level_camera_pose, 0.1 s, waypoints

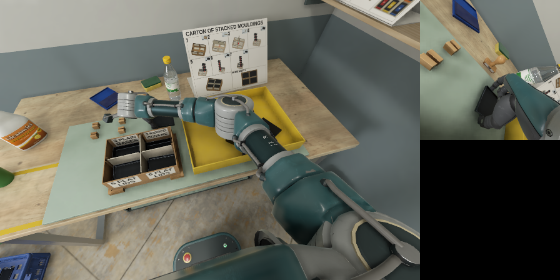R -242 548 480, 24 97 7, -26 0 97, 46, tips 15 5 124, 15 87 125, 6 45 63, -10 42 56, -22 41 51. Base. Camera 579, 0 83 56, 100 0 0
R440637370524597507474500597046t500500500i500500500m500500500r500500500l500500500 B500500500

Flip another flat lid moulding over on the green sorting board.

R440637370525596507474500597054t500492500i500508500m500499504r500500503l500500502
